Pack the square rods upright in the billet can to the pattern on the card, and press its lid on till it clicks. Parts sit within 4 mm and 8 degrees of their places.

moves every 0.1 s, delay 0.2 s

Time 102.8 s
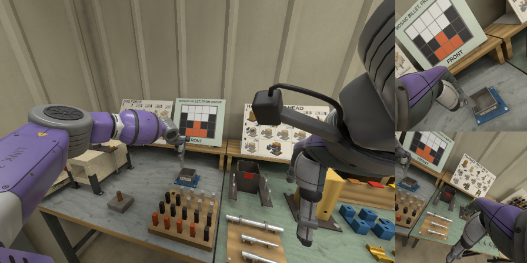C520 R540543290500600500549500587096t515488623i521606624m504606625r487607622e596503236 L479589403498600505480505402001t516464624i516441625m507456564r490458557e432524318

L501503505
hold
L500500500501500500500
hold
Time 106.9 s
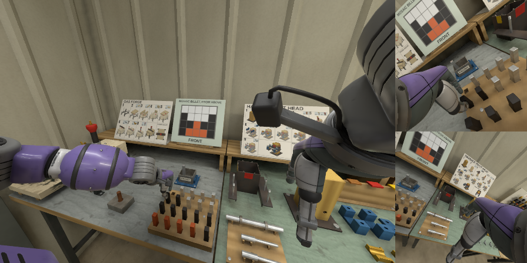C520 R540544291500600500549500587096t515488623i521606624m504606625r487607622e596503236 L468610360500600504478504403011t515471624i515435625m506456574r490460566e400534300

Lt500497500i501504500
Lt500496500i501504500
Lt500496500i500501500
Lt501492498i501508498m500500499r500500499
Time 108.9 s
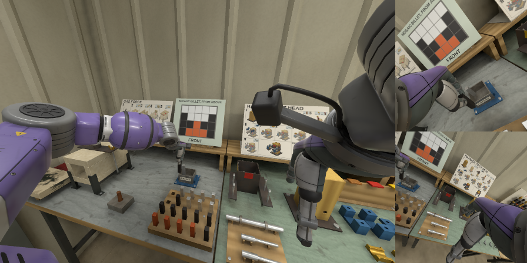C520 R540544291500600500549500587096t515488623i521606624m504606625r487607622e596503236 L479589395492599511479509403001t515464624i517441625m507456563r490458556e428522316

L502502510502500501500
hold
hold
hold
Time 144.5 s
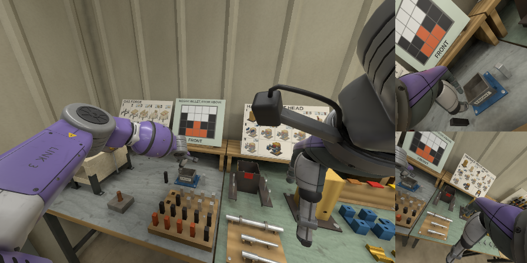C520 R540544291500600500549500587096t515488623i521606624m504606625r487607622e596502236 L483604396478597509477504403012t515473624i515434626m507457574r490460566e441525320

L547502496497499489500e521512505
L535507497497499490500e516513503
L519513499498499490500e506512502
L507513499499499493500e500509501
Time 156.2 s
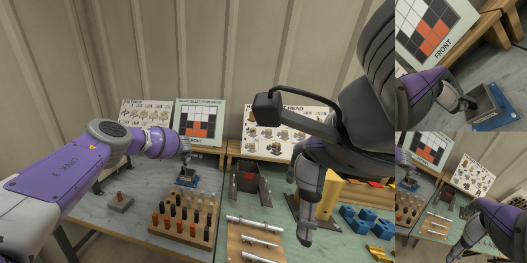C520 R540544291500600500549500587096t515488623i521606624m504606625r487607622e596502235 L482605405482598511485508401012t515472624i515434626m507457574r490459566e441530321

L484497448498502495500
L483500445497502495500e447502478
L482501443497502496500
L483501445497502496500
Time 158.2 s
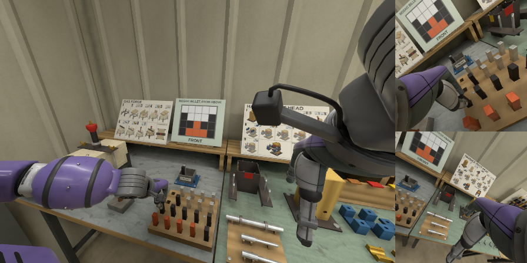C520 R540543291500600500549500587096t515488623i521606624m504606625r487607622e596502236 L465610348501600504478504403004t515467625i516439626m507456574r490459566e393538293

L500490500m500500497r500500497
L500480500m500500497r500500497
L500469500i503526488m500500497
L501461502t504475489m500500497r500500497
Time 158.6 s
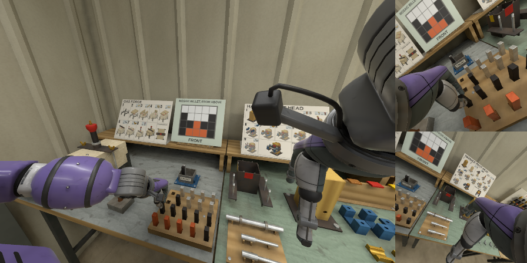C520 R540544291500600500549500587096t515488623i521606624m504606625r487607622e596502235 L465607348501600504478504403001t515464624i518441625m507456570r490459562e392538291

L504459511501500501500
L508464522502500502500t506474489m500500497r500499497
L512479535502499503500
L515492544502499503500e529475529
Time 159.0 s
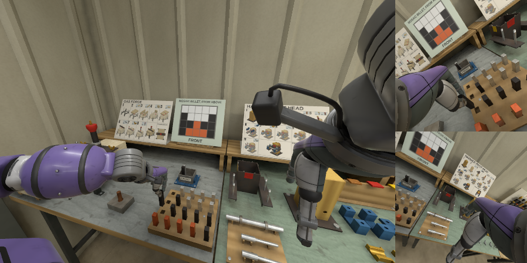C520 R540543291500600500549500587096t515488623i521606624m504606625r487607622e596502236 L466592351500600505478505403001t514464624i516441625m507456567r490459559e393535293

L517498550502499503500m500499497r500499498e536479532
L517500549503499503500
L516500549503499503500
L516501549503500503500
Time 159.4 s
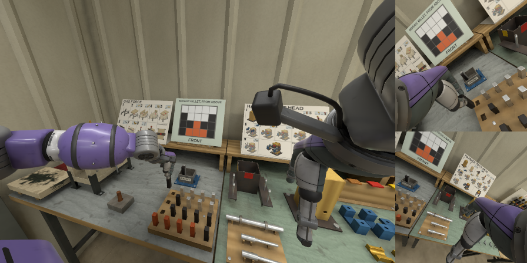C520 R540544291500600500549500587096t515488623i521606624m504606625r487607622e596502235 L472589369496600507479506402001t515464624i516441625m507455564r490458556e406526305

L517500550503500503500
L516501547503499503500
L512502536503499502500
L507504524503499502500
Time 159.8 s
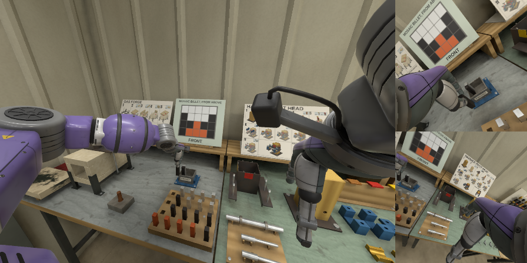C520 R540544291500600500549500587096t515488623i521606624m504606625r487607622e596502236 L478589390491599510479508403002t516464624i516441625m507455563r490458556e424522314

L503503513
L501501504502500501500
hold
L499500500
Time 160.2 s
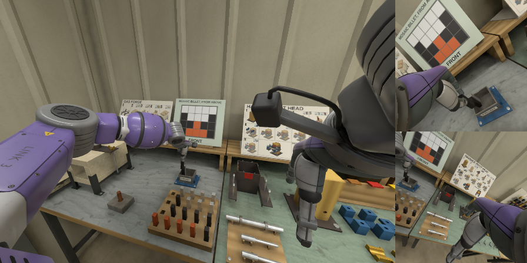C520 R540544291500600500549500587096t515488623i521606624m504606625r487607622e596502235 L481590399489599513480510403002t516464624i516441625m507455563r490458556e430523317

L499502500
L500515500500503501500
L500528499500505501500
L500535499501504502500
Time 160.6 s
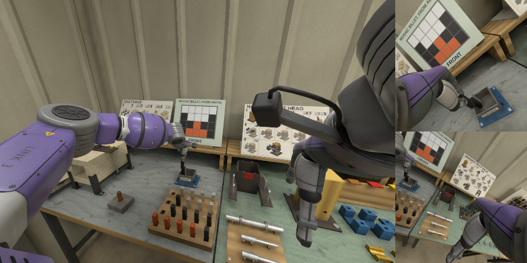C520 R540544291500600500549500587096t515488623i521606624m504606625r487607622e596502236 L481591399488598514479511403002t516464624i516441625m507455563r490458556e431524317

L500533499502501502500
L501528499503500503500
L501521501502500503500
L501512508499500502500
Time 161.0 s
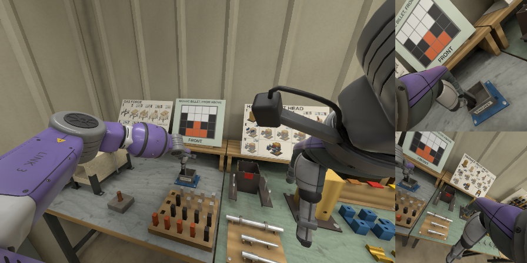C520 R540544291500600500549500587096t515488623i521606624m504606625r487607622e596502236 L481605398486598516475512404002t516464624i516441625m507455563r490458556e433530319

L501506513495500501500t502480492i504520492r500499500
L502502511494500500500t500493498i501507498r500499500
L500501505496500499500t500501500i499500500r500501500
Lt500501500i499499500r500501500
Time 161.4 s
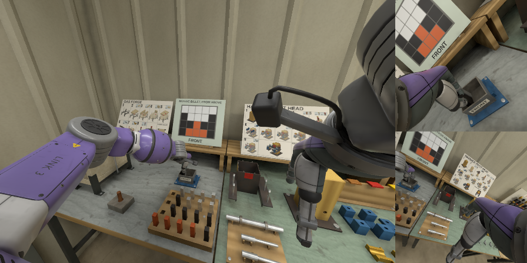C520 R540544291500600500549500587096t515488623i521606624m504606625r487607622e596502236 L481609402483598513474508404002t516464624i518440625m507455563r490457556e439532320

L499501500500500499500t500501500i499498500
Lt500502500i499498500
Lt501502500i499498500
Lt501502500
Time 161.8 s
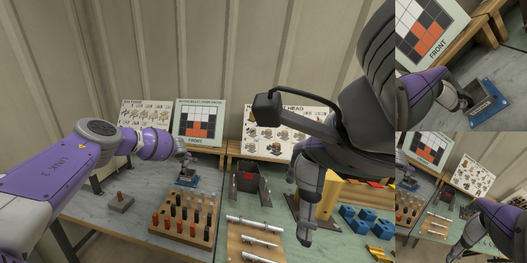C520 R540544291500600500549500587096t515488623i521606624m504606625r487607622e596502236 L481609402485598510475506403005t515467624i516438625m507455563r490458556e439532321

Li500500499
hold
L500497500t500501500i500501500m500500501r500500501
L500489500i500499501m500501505r500501505
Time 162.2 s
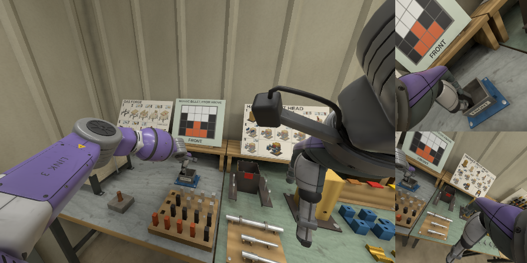C520 R540544291500600500549500587096t515488623i521606624m504606625r487607622e596502236 L481609402485598510475506403008t516469624i515437625m507455563r490458556e439532321

L499482494t499503500i499497501m500501504r500501506
L498481479499500498500m500501507r500500506e475488492
L497486463498500496500i500498500m499500505r500501505
L497493453498499495500r500501504
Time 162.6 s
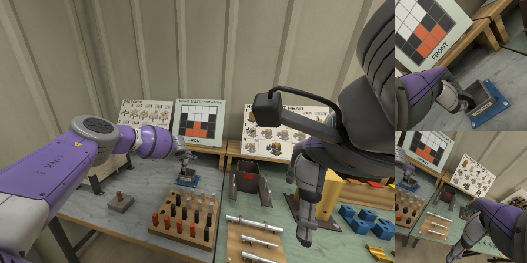C520 R540544291500600500549500587096t515488623i521606624m504606625r487607622e596502235 L481605400485598510475506403010t515471624i515435626m507456567r490459561e434529319

L498498448498499495500m500499503
L498500445498499496500m500500502
L497501445497500496500m500500502r500500501
L497502446497500495500m500500502
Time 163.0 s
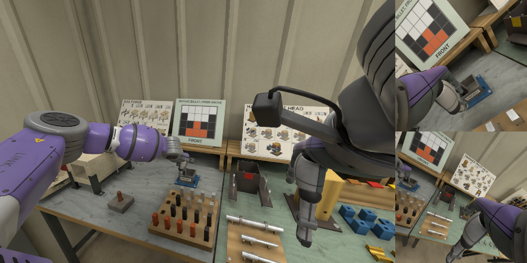C520 R540544291500600500549500587096t515488623i521606624m504606625r487607622e596502236 L480602381492599508476506403012t515472624i515434626m506456572r490460565e419527313

L497504453497499495500
L498510466498499496500
L499516480498500497500
L499519491498500498500
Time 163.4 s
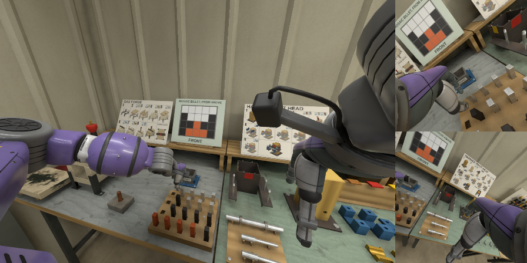C520 R540544291500600500549500587096t515488623i521606624m504606625r487607622e596502236 L480603360499600506477505403012t515472624i515434626m506456574r490460566e408529307

L500517498t500496500i500505500
L500511500t500495500
L500505500i500506500
L500502500t500496500i501506500
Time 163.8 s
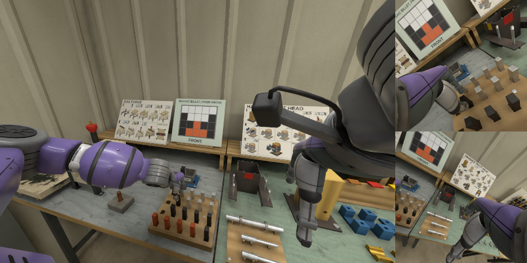C520 R540544291500600500549500587096t515488623i521606624m504606625r487607622e596502236 L480610357501600504477504403010t515471624i515436626m506456574r490460566e409531307

Lt500496500i501506500
Lt500498500i500504499
Lt501487496i502514495m500500498r500500498
Lt502477491i504523490m500500497r500500497
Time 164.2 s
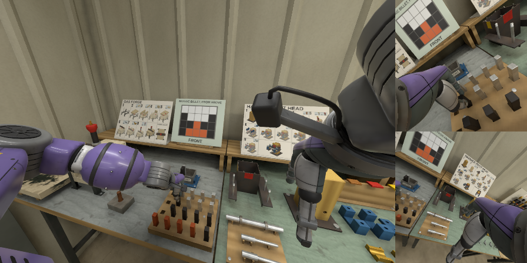C520 R540544291500600500549500587096t515488623i521606624m504606625r487607622e596502236 L480610357501600504477504403004t515467625i516441626m506456574r490460566e409531307

Lt503472488i505527487m500500497
L500498500m500500497r500500497
L500490500t504473488i504529486m500500497r500500497e496500497
L500480500m500500497e494498495
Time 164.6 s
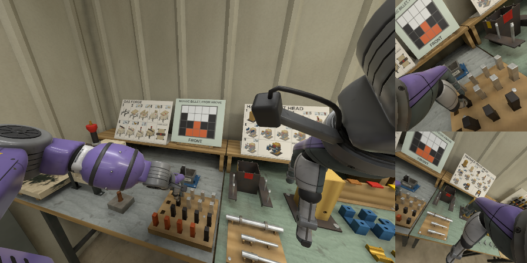C520 R540544291500600500549500587096t515488623i521606624m504606625r487607622e596502236 L480610357501600504477504403001t515465624i517442626m506456571r490460563e409531307

L500469500m500500497r500500497e492494493
L500460501e491491492
L501460510501500501500i505528486m500500497r500499497
L502466521502499502500
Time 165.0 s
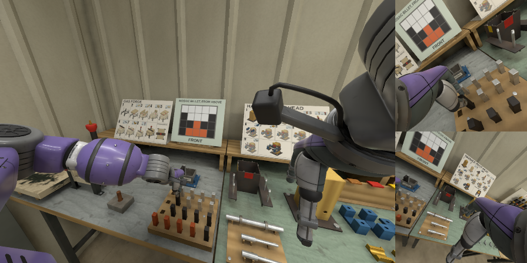C520 R540543291500600500549500587096t515488623i521606624m504606625r487607622e596502235 L479601357501600504477504403002t515465624i516442626m507456567r490460560e405529304

L502479535502499503500m500500497r500499498
L502491544502499503500
L502498548502499503500
L502500548502499503500t505473488m500499499r499499499
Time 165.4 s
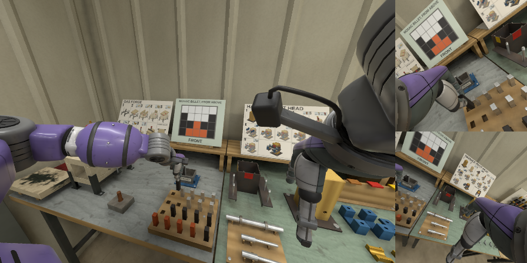C520 R540544291500600500549500587096t515488623i521606624m504606625r487607622e596502236 L480589367498600506478506403002t515465624i517442626m507456564r490459557e411524308

L501500548502499503500
L501500544503499502500
L501502535503500502500
L501503523503500502500
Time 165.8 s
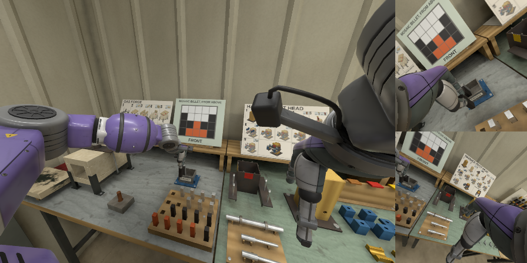C520 R540544291500600500549500587096t515488623i521606624m504606625r487607622e596502236 L480589387494599508479507402002t515465624i517442626m507455563r489458556e423522314

L501503511502499502500
L500501504
hold
hold
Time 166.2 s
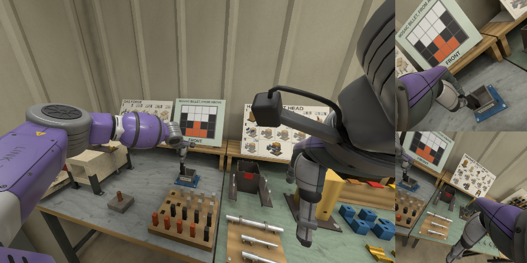C520 R540544291500600500549500587096t515488623i521606624m504606625r487607622e596502235 L481590396491599511480509402002t516465624i517442626m507455563r489458556e428523316

L500508500501500499500
L500515502502499498500
L500517505
L502515508
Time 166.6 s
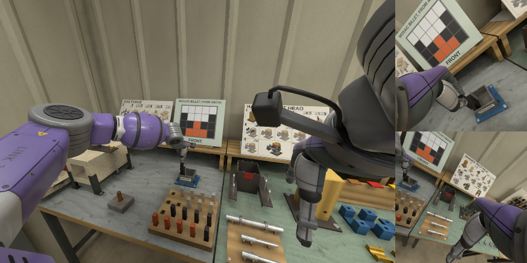C520 R540544291500600500549500587096t515488623i521606624m504606625r487607622e596502236 L481592396492599512480510403002t516465624i517442626m507455563r489458556e428524316

L503519506500500502500
L504526502500500505500e513513506
L502528501499500505500
L499525502498500502500
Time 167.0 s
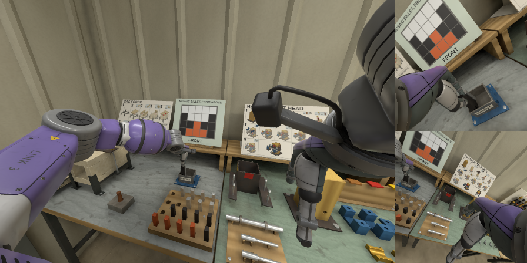C520 R540544291500600500549500587096t515488623i521606624m504606625r487607622e596502236 L481600398491599512481510402002t516465624i517442626m507455563r489458556e432528319

L497517501
L498509500499500499500t503479492i503522491
L498503501499500497500t501493498i501508498
L497501501499500496500t500501500i500499500
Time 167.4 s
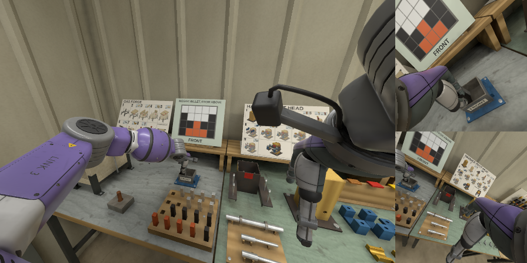C520 R540544291500600500549500587096t515488623i521606624m504606625r487607622e596502235 L481609399488599510480508402002t516465624i517442626m507455563r489458556e435532319

L497501501499500497500t500501500i500499500
Lt500501500i500498500
Lt500502500i500498500
Lt500504499i499495499m500500502r500501502
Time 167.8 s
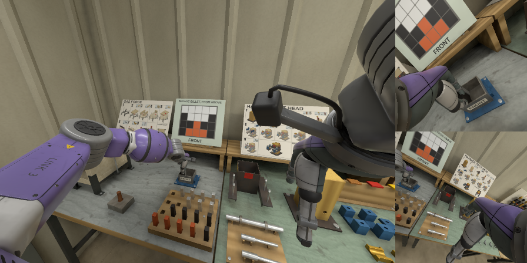C520 R540544291500600500549500587096t515488623i521606624m504606625r487607622e596502236 L480609399492599509481507402005t516468624i517440626m507455563r489458556e433532319

Lt500504500i499496499m500499504r500501505
Lt500502500m500501506r501502506
Li499499500m500501504r501502506
L500495500t499499500i499500500m500503505r500501505
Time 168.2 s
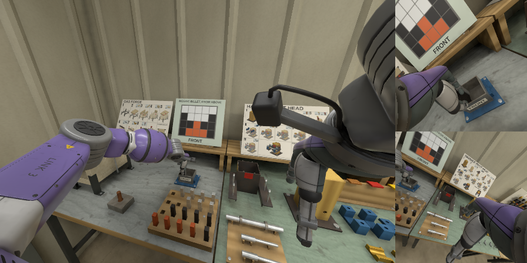C520 R540544291500600500549500587096t515488623i521606624m504606625r487607622e596502236 L480609399492599509481507402011t516471624i516436625m507455566r489459559e433532319

L500487500m500501504
L500481492t500501500i500499500m500501504r500500502
L501482478499500498500r500500501
L502487464498501497500i500499500m499499502
